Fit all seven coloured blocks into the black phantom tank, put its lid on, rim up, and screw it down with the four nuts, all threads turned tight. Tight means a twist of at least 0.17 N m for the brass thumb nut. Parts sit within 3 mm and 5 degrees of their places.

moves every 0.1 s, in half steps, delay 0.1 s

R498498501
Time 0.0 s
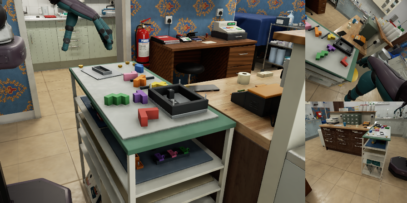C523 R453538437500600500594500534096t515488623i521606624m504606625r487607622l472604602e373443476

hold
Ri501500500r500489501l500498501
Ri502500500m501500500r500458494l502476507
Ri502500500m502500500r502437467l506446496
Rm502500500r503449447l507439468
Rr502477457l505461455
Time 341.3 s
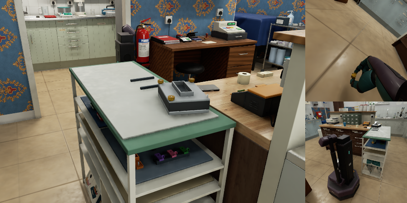C523 R599805722499600502588500547010t516530624i515564625m506545563r490543556l478542551e544676733

R498494501
hold
hold
hold
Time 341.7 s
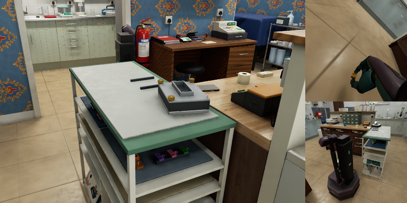C523 R599804722500600499588500547010t515529624i515564625m506545563r490543556l478542551e544675733

R500464500
R500430500
R501400502
R498392505
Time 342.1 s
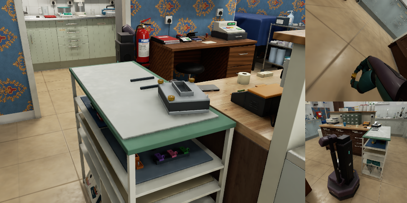C523 R599797722501600500589500547010t515529624i515564625m506545563r490543556l478542551e542668736

R496390514
R494390526501498502500e475418555
R487392543e470416562
R484396562500498500500e464414568
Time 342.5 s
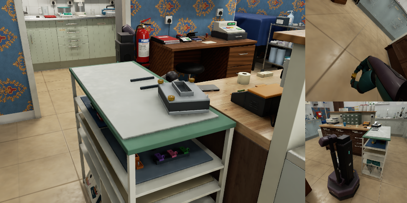C523 R598778725500600500588500547010t515529624i515564625m506545563r490543556l478542551e537653744

R481404581500498500500
R477414595500496500500
R474424606
R472430611500496500500
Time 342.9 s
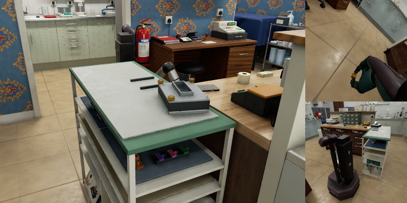C523 R595762739500600499588500548010t515529624i515564625m506545563r490543556l478542551e529639757

R473432613500496500500
R473432613
R471434614503496501500
R471434614
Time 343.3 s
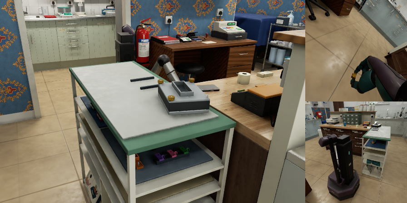C523 R590750759501600499587500550010t515529624i515564625m506545563r490543556l478542551e518628769

R471434614501496502500
R473432613500496500500
R473434613500496500500
R473434613500496500500
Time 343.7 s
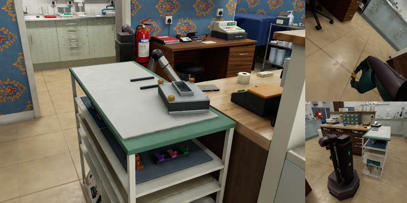C523 R585738779500600500586500552010t515529624i515564625m506545563r490543556l478542551e504622780

R471434614
R472432611500496500500
R472432611503496501500
R472432611503496501500
